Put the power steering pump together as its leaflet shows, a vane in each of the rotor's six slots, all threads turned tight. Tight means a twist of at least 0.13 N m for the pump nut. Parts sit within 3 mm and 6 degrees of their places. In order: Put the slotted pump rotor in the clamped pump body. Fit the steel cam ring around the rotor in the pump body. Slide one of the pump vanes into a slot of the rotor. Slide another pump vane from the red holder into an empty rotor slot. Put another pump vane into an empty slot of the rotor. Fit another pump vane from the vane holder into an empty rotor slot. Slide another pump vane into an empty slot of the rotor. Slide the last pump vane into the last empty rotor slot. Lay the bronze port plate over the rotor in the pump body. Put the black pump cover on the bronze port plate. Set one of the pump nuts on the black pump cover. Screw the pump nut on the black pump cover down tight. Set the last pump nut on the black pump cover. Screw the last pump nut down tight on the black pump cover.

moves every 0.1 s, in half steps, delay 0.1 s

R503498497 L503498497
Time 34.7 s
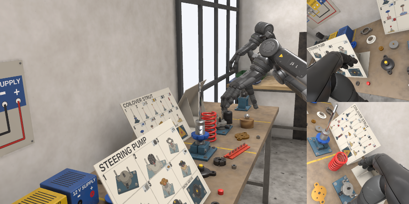C513 R613553624500600500400500495096t515488623i521606624m504606625r487607622l472604602e678565652 L575571506501600500600499505096t515512623i521394624m504394625r487393622l472396602e639558448

R504492498 L504492498
R507482498e490496500 L506482499e496500507
R508468499500500503500e488486498 L508466499500500503500e497494513
R508458496e490474497 L507456498e501482514
R507450498e489464494 L507450498e503476518
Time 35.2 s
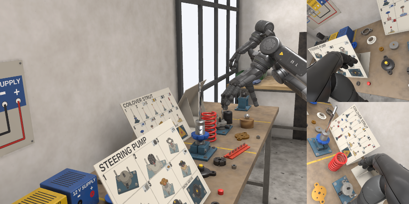C513 R614549624499600500400499495096t515488623i521606624m504606625r487607622l472604602e677562651 L576567506500600500600500505096t515512623i521394624m504394625r487393622l472396602e639557449

R505440497e489452491 L504440498e507464524
R504438498e494448492 L504438498e509458523
R504444498e499450494 L503444497e512456520
R501446498e501450493 L501448498e513456519
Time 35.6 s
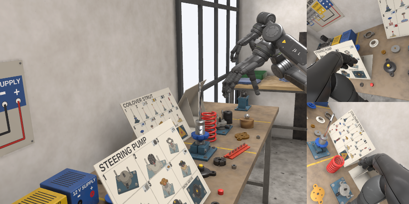C513 R615539624499600500400499495096t515488623i521606624m504606625r487607622l472604602e676555650 L577557506499600500600501505096t515512623i521394624m504394625r487393622l472396602e640551452

R500452497e502454494 L500452497e511460515
R500452497e501456496 L500454497e511462515
R500452497e501456496 L503452497e511460515
R503448497e502452494 L503450497e513456516
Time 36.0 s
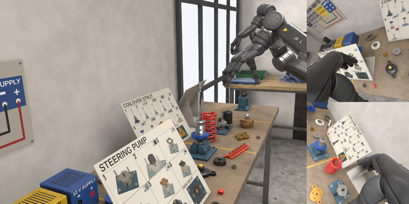C513 R615530624499600500400499495096t515488623i521606624m504606625r487607622l472604602e676546649 L577548506500600500600500505096t515512623i521394624m504394625r487393622l472396602e643543456

R503452497e502456494 L503454497e511460515
R501456498e499460494 L501458498e509464515
R500456497e499460494 L500456500e510460516
R500456497e499460494 L501458498e509462515
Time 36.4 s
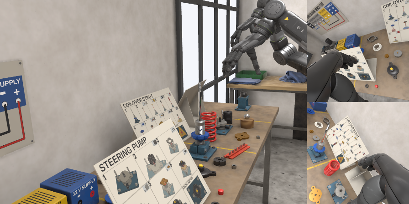C513 R615521624499600500400499495096t515488623i521606624m504606625r487607622l472604602e676537648 L577539506500600500600500505096t515512623i521394624m504394625r487393622l472396602e645535458

R501458496e499462494 L500460497e507464514
R501456496e497460495 L501458498e509462515
R500454497e497458495 L500454497e507458516
R501452498e495456493 L503454497e507458516
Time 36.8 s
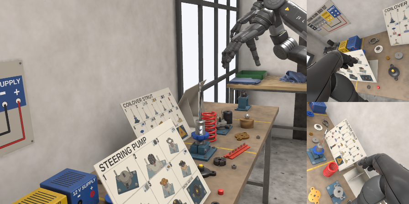C513 R614513624499600500400499495096t515488623i521606624m504606625r487607622l472604602e676529647 L576531506500600500600500505096t515512623i521394624m504394625r487393622l472396602e647527461

R501456498e495460493 L501458496e506462515
R500460497e494464492 L500462497500500500500e504466517
R500464497501500498500e491470492 L500464497e503470518
R500466497e492472494 L501468498e501474514
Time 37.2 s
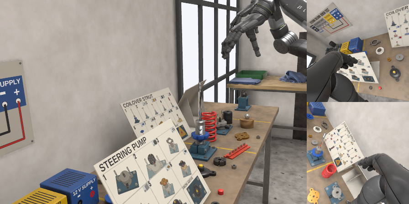C513 R614505624499600500400499495096t515488623i521606624m504606625r487607622l472604602e675522645 L576523506500600500600500505096t515512623i521394624m504394625r487393622l472396602e648520463

R500474497e497476500 L501476498e500482510
R501486496500500500500 L503488497500500500500e495496512
R503494497 L503496497e498502506
Le498502506
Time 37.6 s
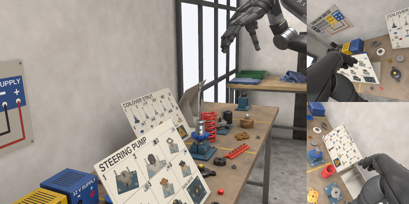C513 R613500624500600500400500495096t515488623i521606624m504606625r487607622l472604602e674517645 L575519506500600500600500505096t515512623i521394624m504394625r487393622l472396602e648517465

L503494497500500500500
hold
hold
hold
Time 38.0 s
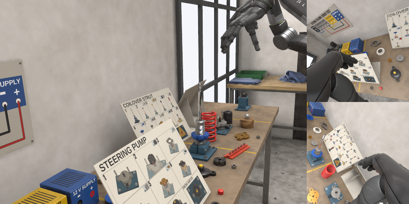C513 R613501624500600500400500495096t515488623i521606624m504606625r487607622l472604602e674517645 L575519506500600500600500505096t515512623i521394624m504394625r487393622l472396602e648517466

Ri501500500r500495501
Rm501500500r500472499l501485506
Ri502500500m502500500r501440477l505454502
Rr502441452l507437478
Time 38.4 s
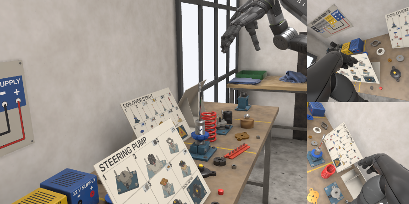C513 R613501624500600500400500495096t515488623i522605624m505606625r485574619l473586609e674517645 L575519506500600500600500505096t515512623i521394624m504394625r487393622l472396602e648517466

Rr505466447l506452454
Rr503492468l504481457
Rr500499492l500500479
Rr500500498l501500496
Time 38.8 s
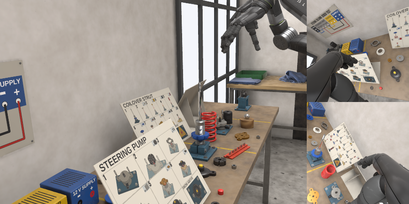C513 R613500624500600500400500495096t515488623i523606624m506606625r491540569l478538564e674517645 L575519506500600500600500505096t515512623i521394624m504394625r487393622l472396602e648517466

R501502496t500504501i501493501m500496500r499500497l501500497
R497514487t500510501i501487501m500490500e505506507
R490534474t500511501i500486501m500488500e513510513
R479560457500498500500t500512500i500495500m500488500e519518518
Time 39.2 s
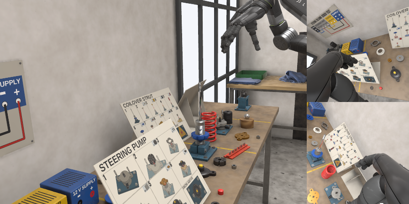C513 R613502623500600500400500495088t515495624i524595626m506600625r490540566l479539560e675517645 L575519506500600500600500505096t515512623i521394624m504394625r487393622l472396602e648517466

R469584443500496500500t500505500i500496500m500495500e510532516
R462600433t500505500m500495500e501540511
R462606427500496500500t500507501i500496500
R462608427t500502500i500499500m501499500
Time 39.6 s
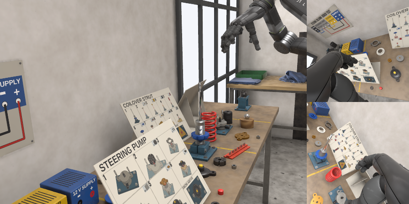C513 R605522611500600500400500493070t515504624i524589626m506590625r490540566l479539560e676524648 L575519506500600500600500505096t515512623i521394624m504394625r487393622l472396602e648517466

R462606427499496502500m501499500
R462606427
R462606430500496500500 L504498498
R462606430500496500500
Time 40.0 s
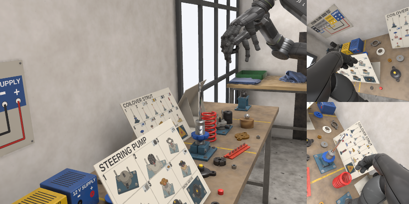C513 R598540599500600500400500491069t515505624i524589626m507589625r490540566l479539560e673531647 L575519506500600500600500505096t515512623i521394624m504394625r487393622l472396602e648517466

R462608427
R462606427499496502500
R462606427
R462606430499496502500
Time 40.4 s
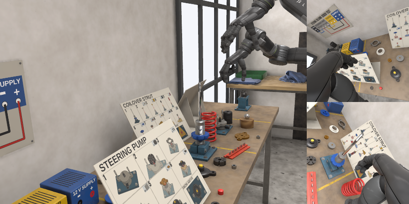C513 R589564583500600500401500488070t515504624i524589626m507589625r490540566l479539560e665541641 L575519506500600500600500505096t515512623i521394624m504394625r487393622l472396602e648517466

R462606430
R460606429500496500500
R460606429
R460606429502496501500e465542445
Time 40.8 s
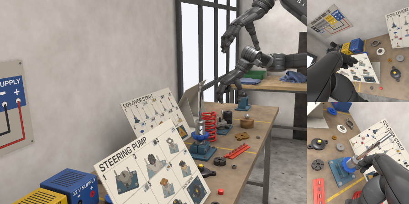C513 R582583572501600500401501486070t515504624i524589626m507589625r490540566l479539560e659548634 L575519506500600500600500505096t515512623i521394624m504394625r487393622l472396602e648517466

R462606430
R462604430500498503500
R460608429499498502500
R459604430499496502500
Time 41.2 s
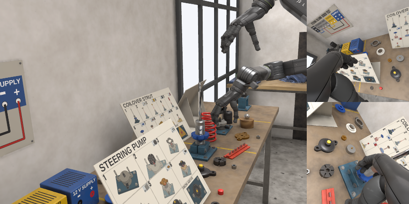C513 R575604558501600500401501484070t515504624i524589626m507589625r490540566l479539560e653556623 L575519506500600500600500505096t515512623i521394624m504394625r487393622l472396602e648517466

R462598435
R469584443500498503500
R476566454
R484542469
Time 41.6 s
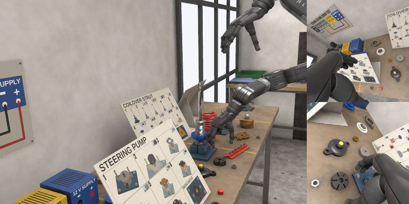C513 R568623546501600500402501482070t515504624i524589626m507589625r490540566l479539560e648566607 L575519506500600500600500505096t515512623i521394624m504394625r487393622l472396602e648517466

R491524482
Re495498488
R500502500502498501500
hold
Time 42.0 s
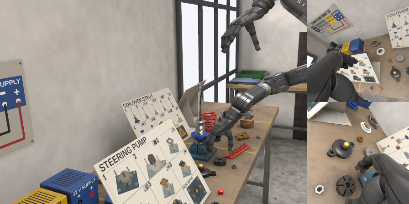C513 R566628543500600500402500482070t515504624i524589626m507589625r490540566l479539560e647569601 L575519506500600500600500505096t515512623i521394624m504394625r487393622l472396602e648517466

R502496501500500500500
R501496498
R501508498
R500524497500498500500
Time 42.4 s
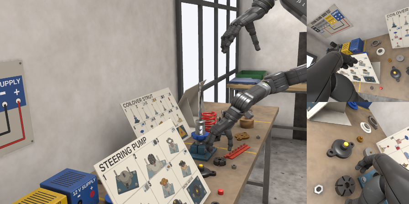C513 R566627543500600500402500482070t515504624i524589626m507589625r490540566l479539560e647568601 L575519506500600500600500505096t515512623i521394624m504394625r487393622l472396602e648517466

R500542497
R500548497
R501544498
R503534500
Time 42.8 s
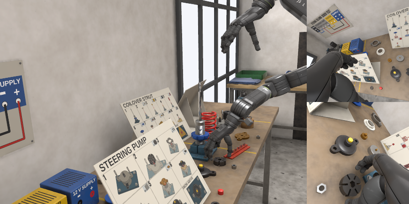C513 R565636543500600500402500481070t515504624i524589626m507589625r490540566l479539560e648571599 L575519506500600500600500505096t515512623i521394624m504394625r487393622l472396602e648517466

R503520500
hold
hold
Rt500502500i500499500m500498500
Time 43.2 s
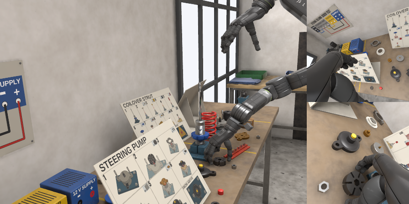C513 R565639543500600500402500481069t515504624i524589626m507589625r490540566l479539560e648573597 L575519506500600500600500505096t515512623i521394624m504394625r487393622l472396602e648517466

Rt500508500i500493500m500493500
Rt500512500i500489500m500488500
Rt500506500i500493500m500493500
Rt500505500i500498500
Rt500512499i499496500m499496499r500501498l500500498
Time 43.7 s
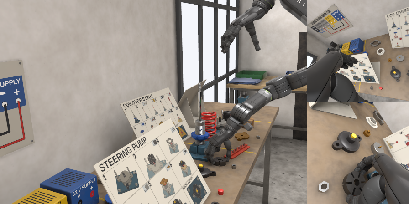C513 R565639543500600500402500481052t515513624i524580626m507580625r490540566l479539560e648573597 L575519506500600500600500505096t515512623i521394624m504394625r487393622l472396602e648517466

Rt501520497i499492499m499492498r500500497l501500497
Rt501520497i499491499m499491498
Rt501521496i499488498m500488497r500500497l501501497
Rt501521496r500500497
Rl500500498
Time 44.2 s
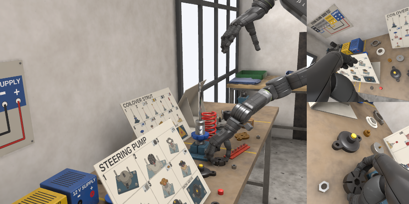C513 R565640543500600500402500481047t515516624i523579625m506578625r490540562l479539556e648573597 L575519506500600500600500505096t515512623i521394624m504394625r487393622l472396602e648517466

Rm500489498r500500497l500500498
Rt501520496i499490499m500490498l500500498
Rt501519497r500501497l500501498
Rt501518497i499491499l500501498
Rt501517497m500491498
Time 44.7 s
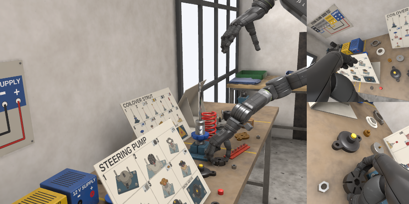C513 R565640543500600500402500481047t515516624i523579625m506578625r490540558l478540553e648573597 L575519506500600500600500505096t515512623i521394624m504394625r487393622l472396602e648517466

R504494498t501516497r500501499l500501499
Ri500492499m500492498l500501499
Rr500501499
Rt500515497r500501499
Rt500515498
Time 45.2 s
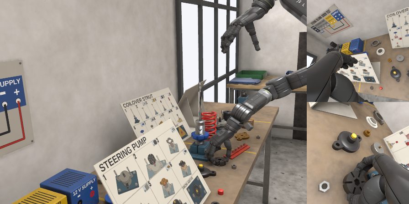C513 R565639543500600500402500481047t515516624i524579625m506578625r490542556l478542551e648573597 L575519506500600500600500505096t515512623i521394624m504394625r487393622l472396602e648517466

hold
R503490500
R503476500
R505460504
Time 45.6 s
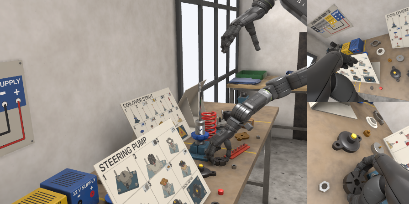C513 R565639543500600500402500481047t515516624i524578625m506578625r490542556l478542551e648573597 L575519506500600500600500505096t515512623i521394624m504394625r487393622l472396602e648517466

R515444513500504500500t501515498i499493499m500493499r499501500
R534430528500508500500e506472559
R556416549500516500500e517468584
R572414564500520500500t502514498e528468595
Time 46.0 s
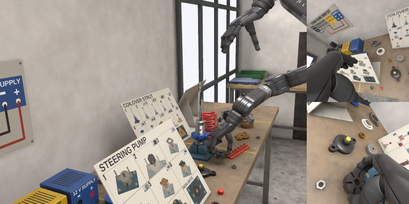C513 R569628546500600500401500485048t515516624i524579625m506578625r490543556l478542551e650568609 L575519506500600500600500505096t515512623i521394624m504394625r487393622l472396602e648517466

R579414578500522500500e535468599
R577418586500522500500
R570424594500524497500
R561430602500526497500
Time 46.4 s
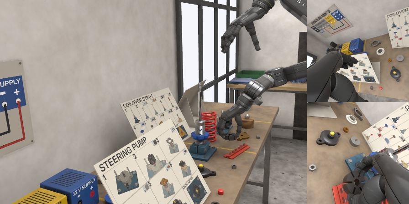C513 R582615559499600500400499497048t516516624i524579625m506578626r490543556l478542551e655564623 L575519506500600500600500505096t515512623i521394624m504394625r487393622l472396602e648517466

R551438612501526498500
R542448620501526498500e560466572
R532456628501526498500e563464568
R524462634500526497500e567464563
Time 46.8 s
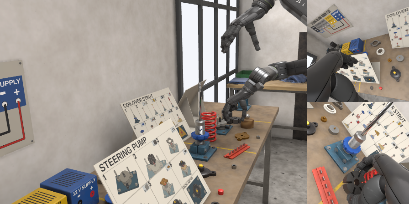C513 R592602583499600500401499516048t516516624i524578625m506578626r490543556l478542551e669556642 L575519506500600500600500505096t515512623i521394624m504394625r487393622l472396602e648517466

R518474636501524498500e568472556
R510484635500522500500t500513498i499494499e563474546
R505496636500522500500
R498504635500520500500
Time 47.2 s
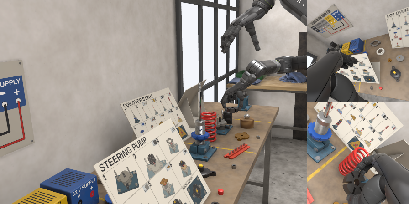C513 R595599607500600500405500530048t516516624i524579625m506578626r490543556l478542551e679552650 L575519506500600500600500505096t515512623i521394624m504394625r487393622l472396602e648517466

R492516633501518498500t500514498i499493499
R486526634503516500500
R483534634502514501500
R483534621502512501500
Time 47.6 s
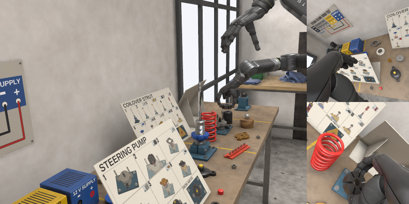C513 R593602633501600500409501542048t515516624i524579625m506578626r490543556l478542551e688550655 L575519506500600500600500505096t515512623i521394624m504394625r487393622l472396602e648517466

R490532588502510501500
R495524547
R499512517
hold
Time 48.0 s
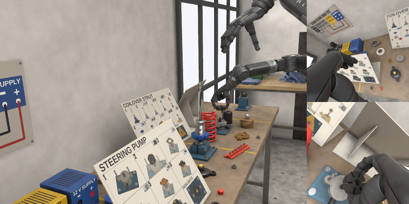C513 R590609652501600500412501548048t515516624i524579625m506578626r490543556l478542551e689552656 L575519507500600500600500505096t515512623i521394624m504394625r487393622l472396602e648517465

hold
hold
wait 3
R501494496
hold
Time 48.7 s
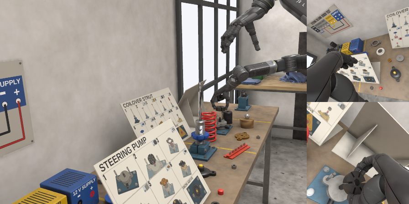C513 R590610652500600501412500548048t515516624i524579625m506578626r490543556l478542551e689552656 L575519506500600500600500505096t515512623i521394624m504394625r487393622l472396602e648517465

hold
hold
R503508497
R501520498
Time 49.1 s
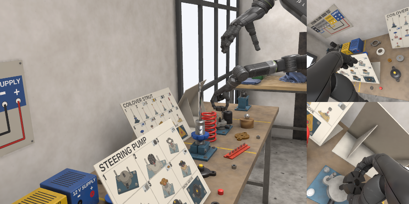C513 R590610652500600501412500548048t515516624i524579625m506578626r490543556l478542551e689552656 L575519506500600500600500505096t515512623i521394624m504394625r487393622l472396602e648517465

R501534498e491506495
R500538500501500498500
R501534498
R501526498
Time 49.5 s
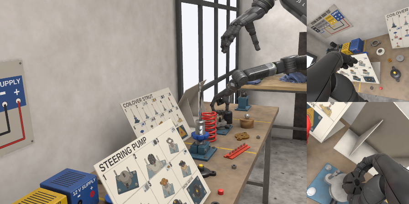C513 R589617652501600501412500548048t515516624i524579625m506578626r490543556l478542551e688553655 L575519506500600500600500505096t515512623i521394624m504394625r487393622l472396602e648517465

R501516498
R501514498
R504516498
R504518498
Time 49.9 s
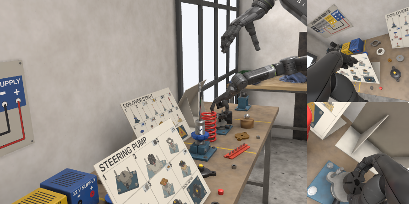C513 R589621652501600501412500548048t515516624i524579625m506578626r490543556l478542551e687555654 L575519506500600500600500505096t515512623i521394624m504394625r487393622l472396602e648517465

R503518497
R503516497
R501514498
R503510500
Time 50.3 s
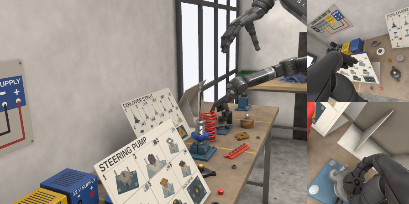C513 R590626652501600501412500548048t515516624i524579625m506578626r490543556l478542551e687556653 L575519506500600500600500505096t515512623i521394624m504394625r487393622l472396602e648517465

hold
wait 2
R503498497t501507499i500497500m500496499
Rt500499500i500499500m500499500
Ri500501500m500501500
